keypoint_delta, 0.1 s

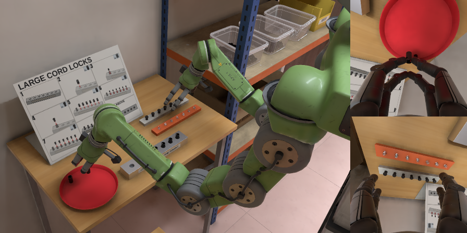R 57 838 1144, -33 92 21, -53 0 -85, 126, tips 18 -74 147, 18 74 147, -18 74 147, -18 -74 147. L -255 856 783, -42 89 18, -39 0 -92, 8, tips 18 12 146, 18 -12 146, -18 -7 146, -18 4 146. Base. Camera 943, 3 64 77, 100 -4 0

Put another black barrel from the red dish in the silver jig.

R500500500 L518493506511502525510502506t500490496i500515493m500516492r500483491 B500500500
